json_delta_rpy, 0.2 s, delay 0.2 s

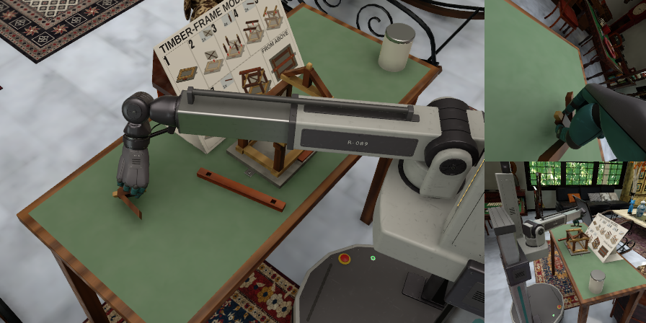R 708 294 62, 27 0 -96, -51 85 -14, 1, tips 14 33 122, 16 64 123, 7 33 74, -8 29 67, -17 31 59. Base. Camera 113 916 1188, 27 -57 -78, -90 -43 0

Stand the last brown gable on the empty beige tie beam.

{"arm": {"position": {"x": -6.9, "y": -4.0, "z": 0.2}, "rotation": {"roll": 2.3, "pitch": 0.8, "yaw": 7.6}, "grip": 0.00, "thumb": {"thumb_x": 0.0, "thumb_y": 2.8, "thumb_z": -1.0}, "index": {"index_x": 0.2, "index_y": -3.1, "index_z": -1.0}, "middle": {"middle_x": 0.0, "middle_y": 0.1, "middle_z": -1.5}}}
